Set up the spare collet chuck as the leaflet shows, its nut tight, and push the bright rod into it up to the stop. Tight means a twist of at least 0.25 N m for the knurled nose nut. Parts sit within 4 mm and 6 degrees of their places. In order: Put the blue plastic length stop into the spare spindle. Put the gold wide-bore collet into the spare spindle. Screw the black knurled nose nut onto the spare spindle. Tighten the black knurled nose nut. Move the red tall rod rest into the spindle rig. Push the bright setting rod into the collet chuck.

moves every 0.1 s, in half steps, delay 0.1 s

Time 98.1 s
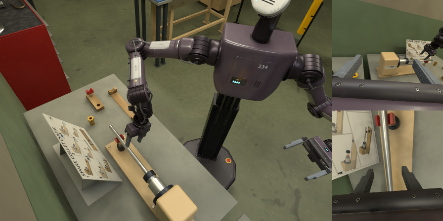C550 R474727389474594479573533560059e475655474 L625672340406511467466490593110e703695430

R509442524e495466514
R506450521e494452510
R505462515e493456507
R505480507e496474499
Re497488495
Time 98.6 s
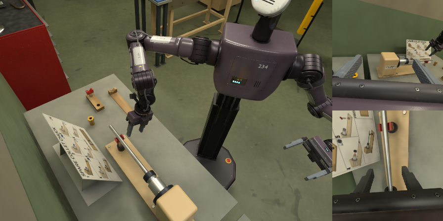C550 R476714394474594480573533560059e474646478 L625672340406511467466490593110e703695430

R500498503
R500498503
hold
hold
hold
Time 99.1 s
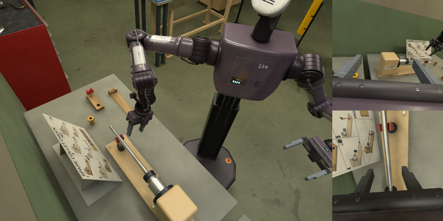C550 R476714394474595480573533560059e474646478 L625672340406511467466490593110e703695430

hold
hold
hold
hold
hold
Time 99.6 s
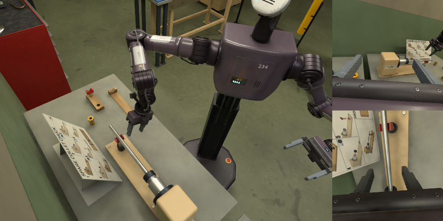C550 R476714394474595480573533560059e474646478 L625672340406511467466490593110e703695430

done
